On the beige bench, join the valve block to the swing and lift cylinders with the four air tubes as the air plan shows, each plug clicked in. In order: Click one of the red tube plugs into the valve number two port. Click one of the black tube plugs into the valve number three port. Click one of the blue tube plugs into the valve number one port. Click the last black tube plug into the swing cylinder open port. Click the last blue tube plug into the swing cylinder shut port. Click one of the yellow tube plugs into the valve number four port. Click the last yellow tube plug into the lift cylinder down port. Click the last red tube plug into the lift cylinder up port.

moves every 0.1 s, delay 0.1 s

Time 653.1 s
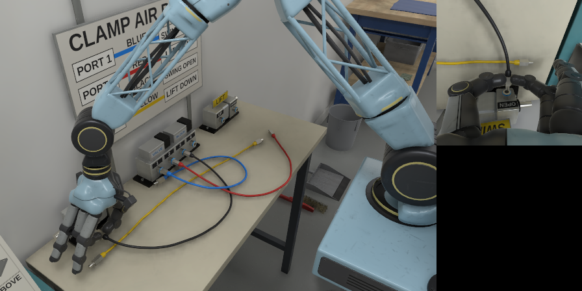C536 R431673392492598484448482417006t500482658i530596676m500512661r470605672e521529427

R496501502500500499500
R497502502
R497502501
R497501502
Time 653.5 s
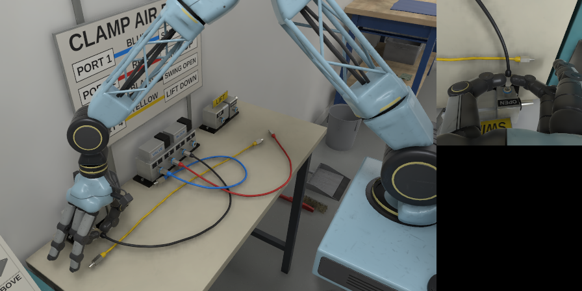C536 R429673393493598484448483417006t500482658i530596676m500512661r470605672e520530428

R496500503
R496499503
hold
hold
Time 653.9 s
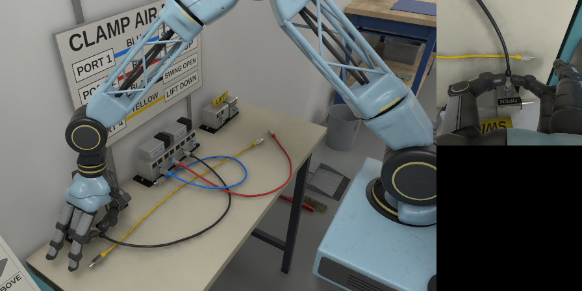C536 R429673393493598484448483417006t500482658i530596676m500512661r470605672e519531428

hold
hold
R496500503
R494500504
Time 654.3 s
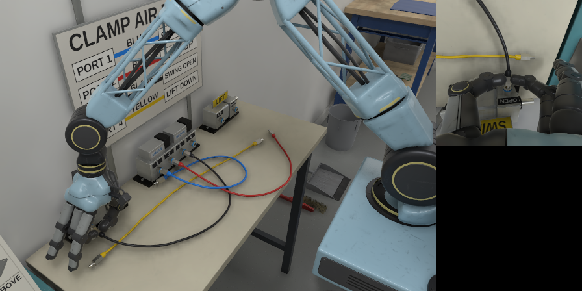C536 R428673393493598484448483417006t500482658i530596676m500512661r470605672e519531428

R493500505
R493500505
R492500505
R492500506
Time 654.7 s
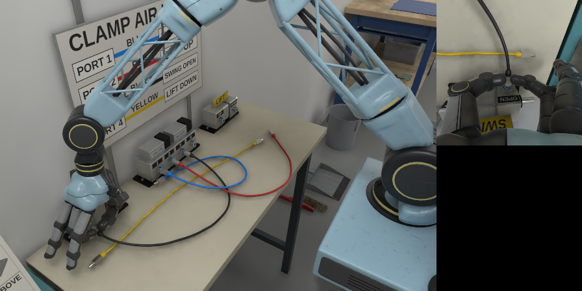C536 R427673394493598484448483417006t500482658i530596676m500512661r470605672e519532429

R493500505
hold
R497500502
R500500501
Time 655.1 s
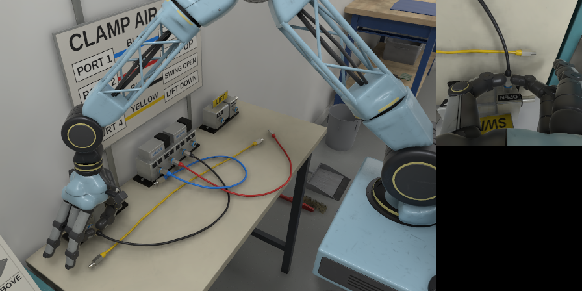C536 R426673395493598484448483417006t500482658i530596676m500512661r470605672e518532429

R501500499
R503500499
R503500499
hold
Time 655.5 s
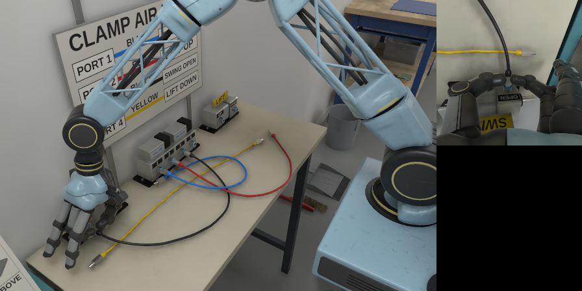C536 R427673395493598484447483417006t500483658i530596676m500512661r470605672e519532429

hold
R501500500t500508496m500487493r500501499
Rt500501500m500499500r500501500
R500500500t500499500m500501500
R500500500r500502499
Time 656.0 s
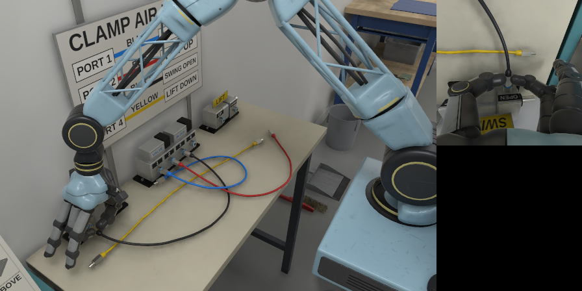C536 R427673395493598484448483417007t500482659i530596676m500512661r470604673e519532429

Rt500498500m500501500
Ri500502499m500502500
Rt500495500i500504498m500506500r500502499
Rt500490500i500516491m500510499r500510493
Rt500488500i500519489m500511499r500513491
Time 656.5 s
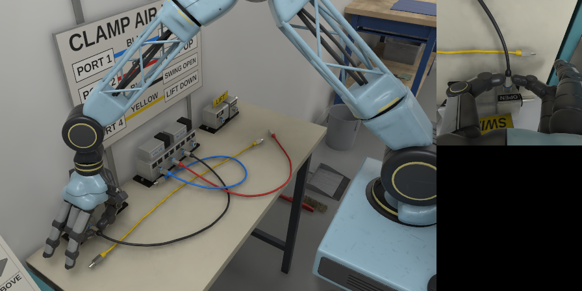C536 R427673395493598484448483417014t500479659i530598675m500516661r470607671e519532429

Rt500493499i500518488r500509493
Rt500498499i500514489r500506496
Ri500510492r500505496
R502495500
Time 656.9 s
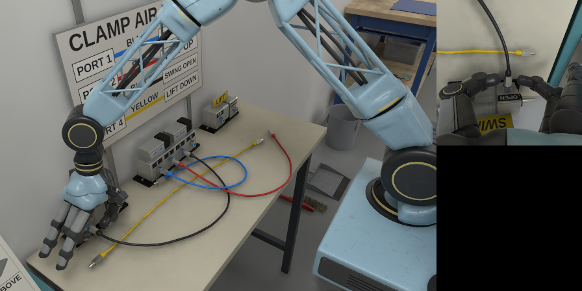C536 R427673395493598484448483417031t500471658i530619661m500525660r470616665e519532429

R504489500i500504497r500508493
R512481502500499500500
R521476504
R531477514500496500500r500504496
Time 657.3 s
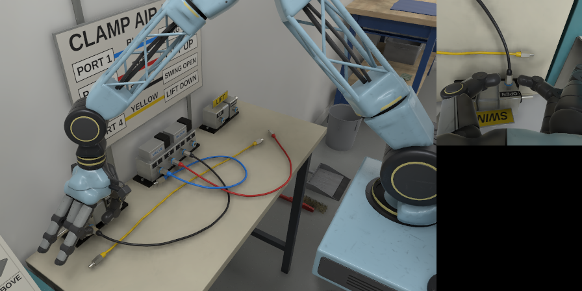C536 R430668395493598484448483416031t500472658i530625657m500526660r470622660e522529429

R538485527501492500500t500501500
R540494540501488500500
R538498546501486499500r500504496
R537499549501485499500
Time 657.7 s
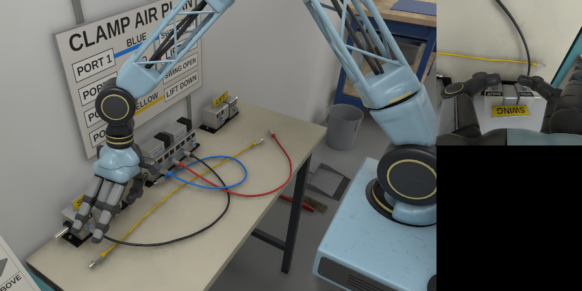C536 R445662407494599485460483410030t500472657i530625657m500526660r470622660e535520434

R536500550501485499500
R536500549501485499500r500503497
R536501549502485499500
R536501549502485500500e529497524
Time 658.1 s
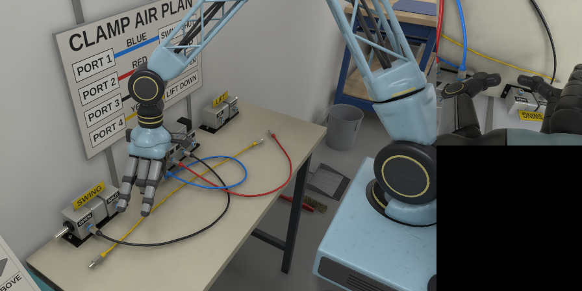C536 R460662427497599485480485403030t500472657i530625657m500526660r470622660e547517444

R536500549502485500500
R536500550502486499500
R535500549502486499500r500503497
R536500549501485499500
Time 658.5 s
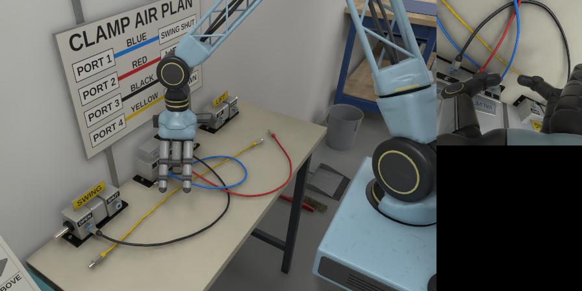C536 R476662447500599487502487401030t500472658i530625657m500526660r470621660e560515453

R536500549501485500500
R535503548502487500500r500503497
R535506546502488500500
R530511540501491499500r500503497
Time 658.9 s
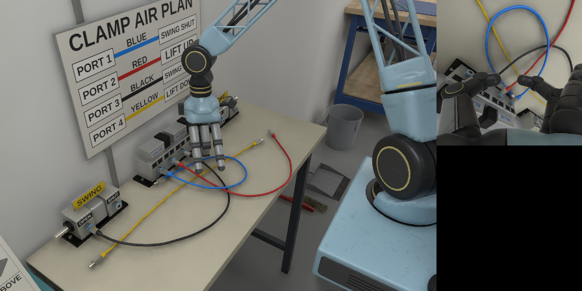C536 R491663467502599489522489403030t500472658i530625657m500526660r470619662e573515460

R524515531501495499500r500503497
R515515520r500503497
R509512511r500506494
R504507505
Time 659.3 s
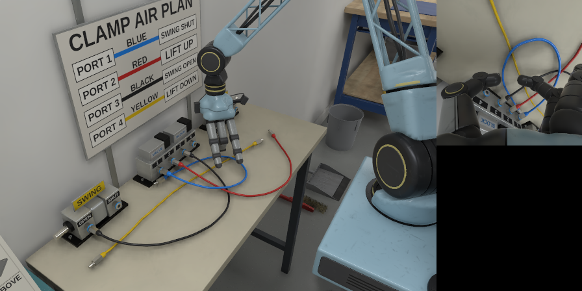C536 R500668479503599490529489405030t500472658i530625657m500526660r470617663e578518466

R501503501
hold
R500500500
hold
R499503500t500503500m500496500
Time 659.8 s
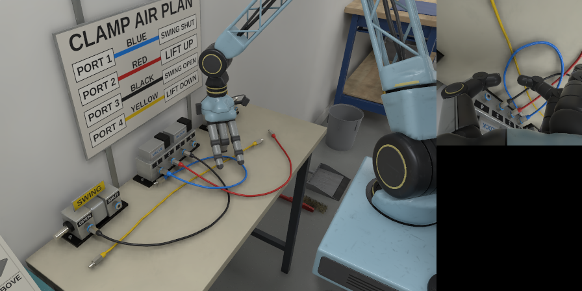C536 R500670480503599490529490405030t500472658i530625657m500526660r470619662e578519467

R498508500500502500500t500502500m500496499
R496515500500505500500t500507497i500497503m500489495r500503498
R496520500500508500500t500502500i500500499m500498500r500506495
R496521499500507500500t500502499i500499500m500496499r500505496
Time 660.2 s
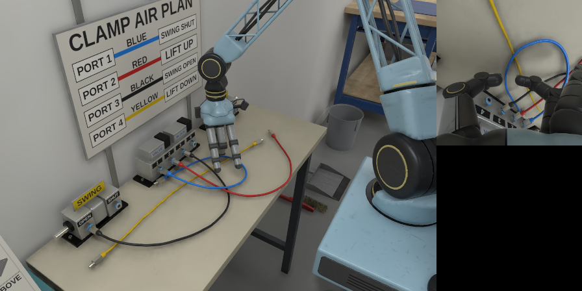C536 R499674480503599490524489403020t500476657i530624658m500519658r470620662e576520469

R498518500t500506498i500497503m500491497r500499500
R499514500t500499501i500502499m500501501r500502498
R500509500t500499501m500504502
R500504499t500497502
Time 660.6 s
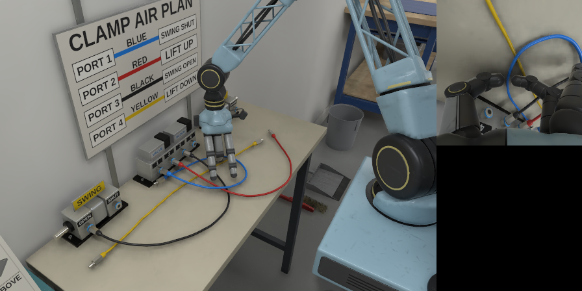C536 R499681480502599489519489402013t500479656i530623658m500515657r470622659e572524472

hold
Rm500502501
hold
Rt500501500
Rt500505500m500496500
Rm500495500
Rt500505500m500495500
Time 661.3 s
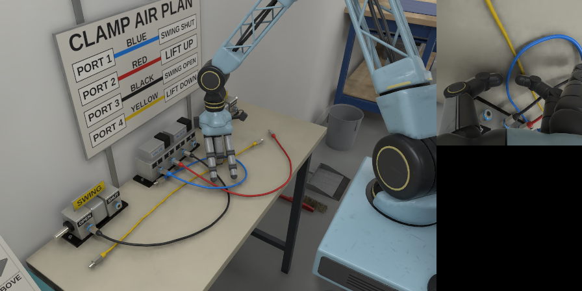C536 R498682480502599490519490402020t500477658i530624657m500521660r470625657e571525472

Rm500495500
Rt500503500m500495500
Rt500503500m500495500
Rt500504500m500495500
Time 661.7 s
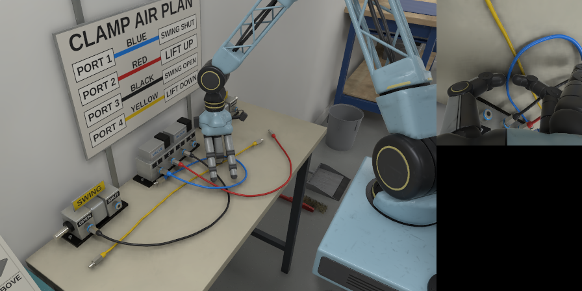C536 R498682480502599490519489402010t500482658i530624657m500515660r470625657e571525472

Rt500504500m500495500
Rt500504500m500495500
Rt500504500m500495500
Rt500505499m500494499
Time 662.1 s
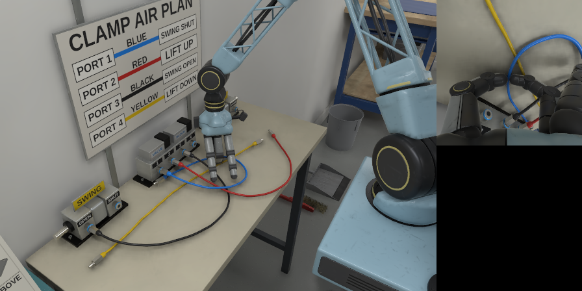C536 R498682480502599490519489402002t500485658i530624657m500510661r470625657e571525472

Rt500501498m500497498
Rt500508495i500498502m500488492r500496503
Rt500513491i500494505m500479486r500493506
Rt500517489i500492507m500475482r500493506
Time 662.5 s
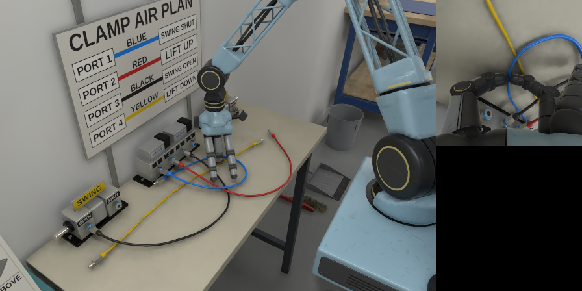C536 R498682480502599490519490402000t500485659i530624657m500509661r470624658e571525472

Ri500492507m500477484r500492506
Rt500515491i500492506r500492506
Ri500492506m500478485r500492506
Ri500493505r500492505
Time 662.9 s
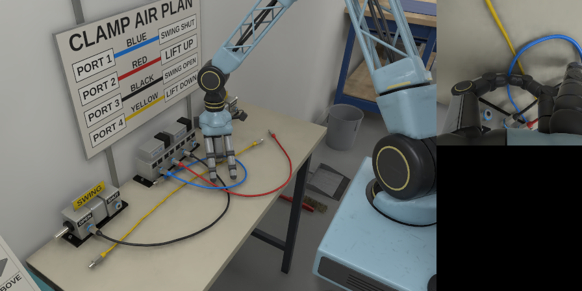C536 R498682480502599490519489402000t500488657i530615665m500506659r470615665e571525472

Ri500493505r500492505
Ri500496503r500492505
Rr500492505
Ri500500499r500492504
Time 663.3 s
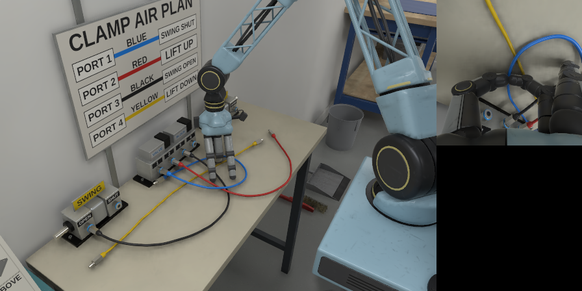C536 R498682480502599490519489402000t500488658i530608671m500506659r470605671e571525472

Rr500495502
Ri500501499
Rr500495502
Ri500503498
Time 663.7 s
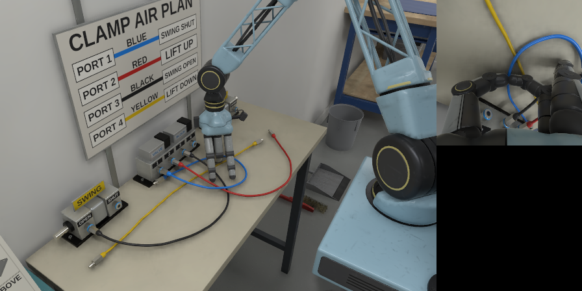C536 R498682480502599489519489402000t500488658i530603673m500506659r470600674e571525472

Rt500512492i500504498m500481487r500498501
Rt500504496i500510494m500493494r500509495
Rt500495500i500516488m500507499r500515491
Rt500492501i500512491m500511501r500515491
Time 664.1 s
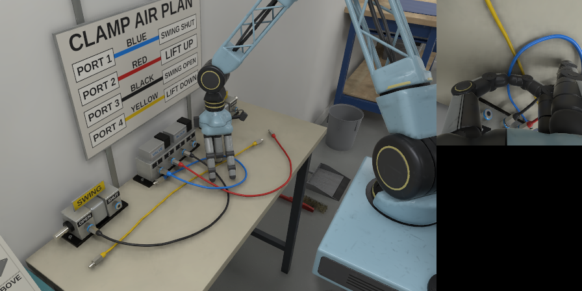C536 R498682480502599489519489402000t500488657i530608670m500507659r470603672e571525472

R500500500t500492501i500509493m500511501r500516489
Rt500494500m500508501r500512491
Rt500497500i500506495m500503500r500510492
Rt500499500i500505496m500499500
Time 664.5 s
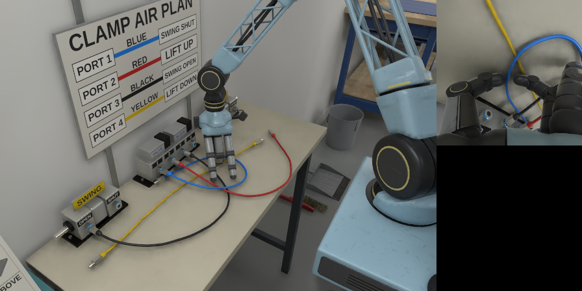C536 R498682480502599490519489402015t500480658i530616665m500519660r470621660e571525472

R500500500502500501500i500505496m500499500
R500501499505500502500t500501500i500505496m500499500
R501501498507500502500i500505496
R501502499507500501500i500505495
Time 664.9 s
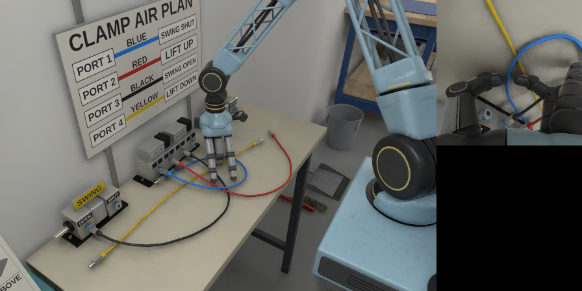C536 R498682480501600494520494402015t500480658i530620661m500518660r470625657e570524470

R500502499505500501500i500504496
Ri500504496
Ri500503497r500499500
Ri500504496
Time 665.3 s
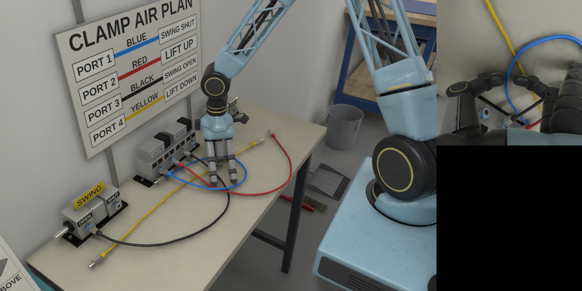C536 R499682479500600500519500402014t500480658i530621660m500517659r470625657e567521465

Rm500500501
Ri500505495
Rt500503500i500504496m500498501
Rt500505500m500496501
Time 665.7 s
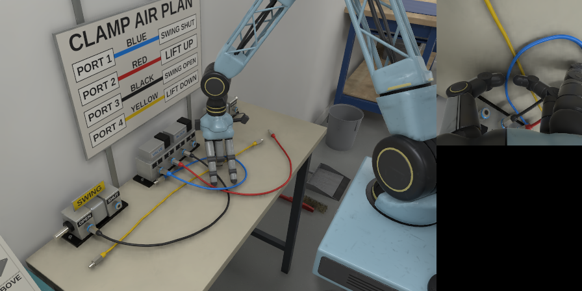C536 R499682479500600499520499402014t500480658i530621660m500517659r470624656e568521466

hold
Rt500504500i500504496m500495500
Rt500504500i500504496m500501500
Rm500501499
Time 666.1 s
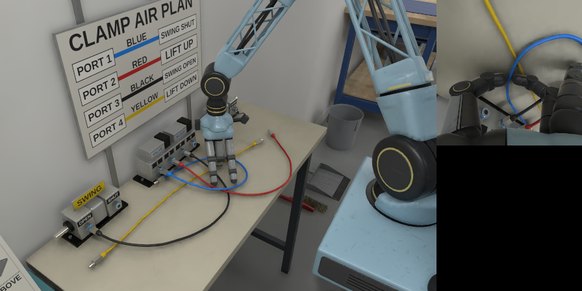C536 R499682479500600499520499402008t500485658i530620661m500516661r470624656e568521466

Rt500504500
Rt500504500
Rt500504500m500501501
Rt500504500
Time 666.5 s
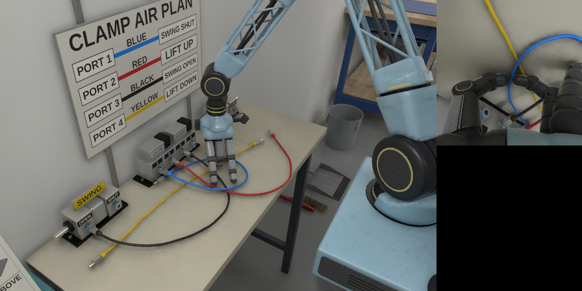C536 R498682479500600499520499402005t500489658i530620661m500517659r470624656e568521466

Rt500504500
Rt500504500
Rt500504500
Rt500500499
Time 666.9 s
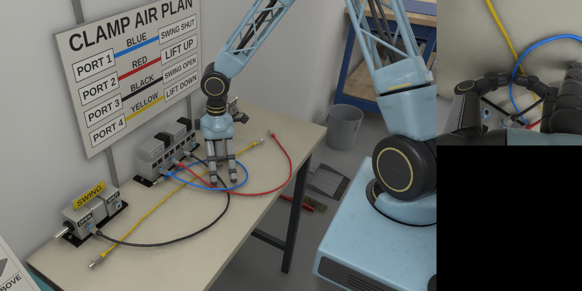C536 R498682480500600499520500402003t500491659i530620661m500518660r470625656e568521466

Rt500505496i500502498m500490496r500499502
Rt500510492i500499501m500482490r500496504
Rt500514490i500495504m500476486r500493506
Ri500493506r500493506
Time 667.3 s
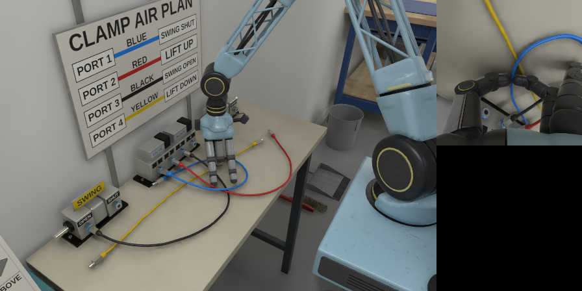C536 R498682479500600499520499402000t500493657i530620662m500515658r470623658e567521466

Ri500491507r500492506
Rt500513492i500491507m500480489r500492506
Ri500490507r500492506
Rr500492506
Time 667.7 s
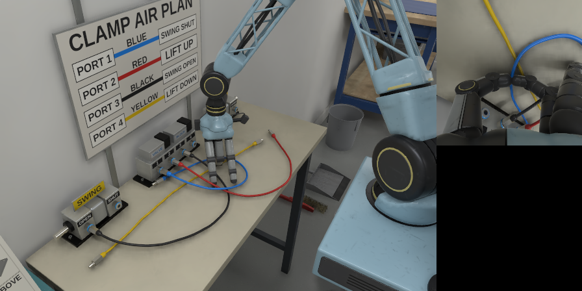C536 R499682479500600498520498402000t500494657i530618663m500513658r470617663e568521466

Rt500513491m500480488
Rm500479488r500492505
Rr500492505
Rr500492505
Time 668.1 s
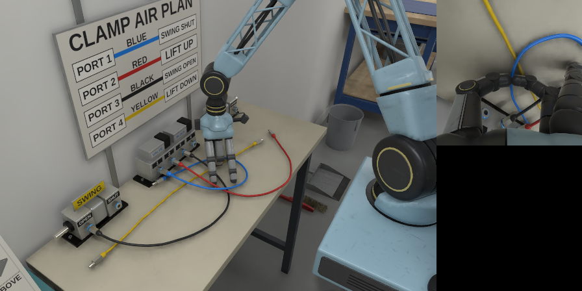C536 R499682479500600498520498402000t500494657i530616664m500513658r470615665e568521467

Rr500492505
R500501502501500500500
R501500503499500499500r500492505
R502498504495500499500i500492505r500492505
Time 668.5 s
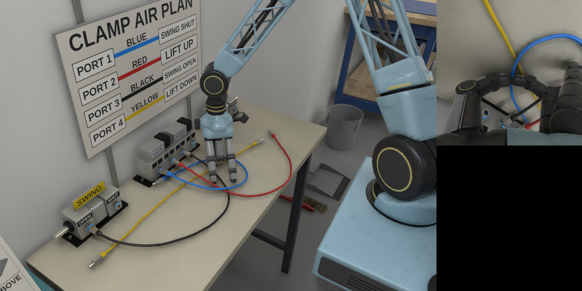C536 R499682479500600496520496402000t500494657i530614666m500513658r470612666e569522467

R502496504491500498500i500492505r500492505
R502495504487500497500i500492505r500492505
R502495503485500497500i500492505r500492505
R503495503487500497500r500491504
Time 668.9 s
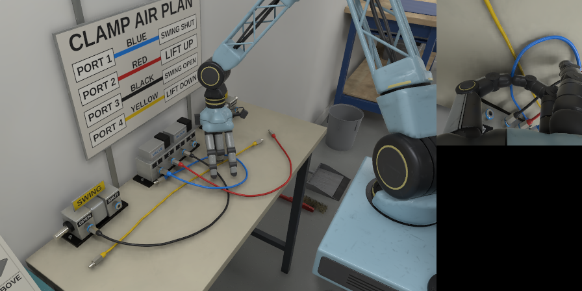C536 R499680480504598482519481404000t500494657i530604672m500513658r470603672e574526475

R502496502490500498500r500493503
R501497501494500499500i500499500r500495502
hold
hold
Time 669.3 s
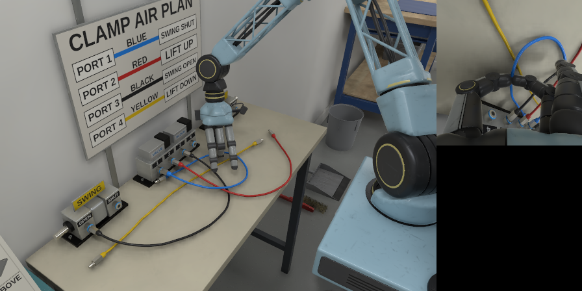C536 R500678481506595470519469407000t500494657i530599675m500513658r470595676e578532483

Ri500497501
hold
Ri500496502
R502500500i500497501
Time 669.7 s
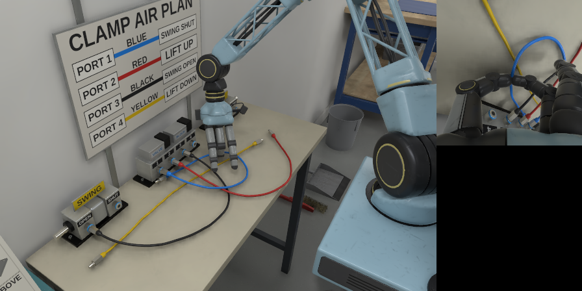C536 R500678481506595470519469407000t500494657i530597675m500513658r470594676e578533483

R505499501
R511498502
R517497504
R525497505500503500500
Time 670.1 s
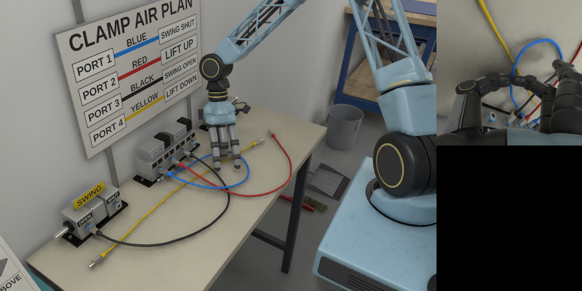C536 R503678481506595470519469407000t500494657i530594676m500513658r470594676e580532483

R532496505501509500500
R537496502501515500500
R539496499502519499500
R539498496502522499500
